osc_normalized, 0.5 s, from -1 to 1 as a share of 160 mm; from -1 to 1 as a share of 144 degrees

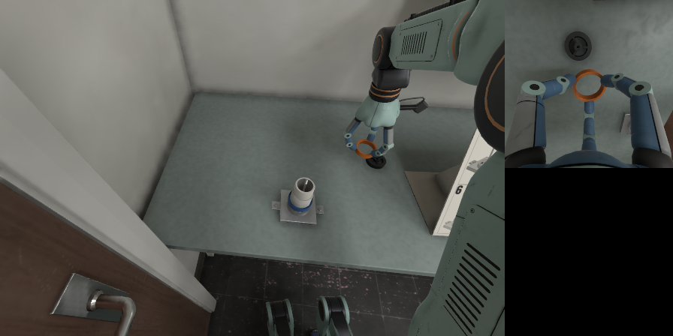R 459 -135 905, -10 -12 -99, -77 64 0, 45, tips 0 -31 146, 25 15 146, -27 17 146. Base. Camera 63 205 1365, 60 -4 -80, -8 -100 0

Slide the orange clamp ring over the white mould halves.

[-0.398, 0.624, 0.297, 0.012, -0.008, -0.005, 0.58, 0.000, 0.000, 0.000, 0.000, 0.000, 0.000, 0.000, 0.000, 0.000, 0.000, 0.000, 0.000]
